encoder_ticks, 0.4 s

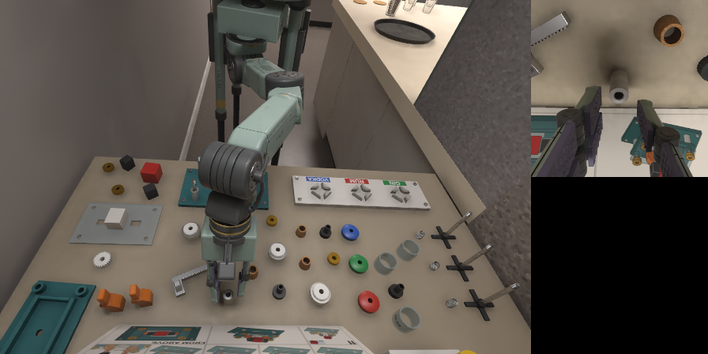R joints -36 106 91 45 84 85 -23, 947 164 69, 27 6 -96, -23 97 0, 32. Torso joints 578. Base. Camera 1129 225 571, -68 -8 -73, -21 97 9
1639,3251,3085,2558,3004,3020,1789,32,578,0,0,2048

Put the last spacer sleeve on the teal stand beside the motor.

1628,3231,3093,2586,3013,2996,1774,32,578,0,0,2048
